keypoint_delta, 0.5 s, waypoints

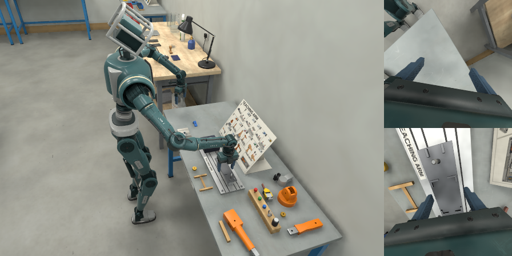R 250 1125 1052, 0 100 -1, 95 0 30, 74. L -37 1092 1734, 1 100 0, 49 0 87, 110. Base. Camera 1956, 3 62 78, 100 -5 0

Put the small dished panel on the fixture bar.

R494475508538501511461501488 L500500500 B500500500
